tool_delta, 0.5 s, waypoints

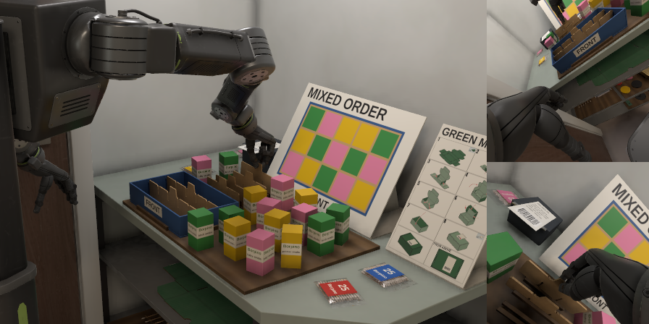R 42 588 1685, 0 100 0, 83 0 56, 0, tips 12 33 104, 19 43 105, 5 44 105, -8 34 51, -17 33 47. L -433 625 1493, -4 100 -7, -68 -8 -73, 81, tips 13 10 103, 18 -89 104, 3 -90 105, -11 -90 102, -24 -88 86. Base. Camera 678, 0 33 94, 100 0 0

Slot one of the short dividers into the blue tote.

R503491424499502473500t502511496i499494498m500494498r500500497l500500498 L500500500500500500500 B500500500
